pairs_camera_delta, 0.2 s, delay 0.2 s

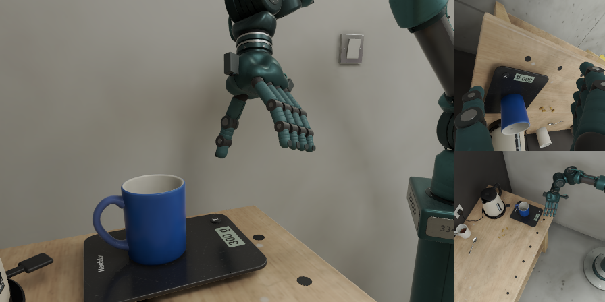R 47 -11 533, 1 99 -13, 75 -9 -66, 126, tips 0 -76 145, 35 74 147, 12 74 147, -12 74 147, -35 74 147. Camera 254, 0 -97 -24

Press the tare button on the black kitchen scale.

position x=-13 y=+59 z=-55 rotation rx=-7.1 ry=+6.0 rz=+0.2
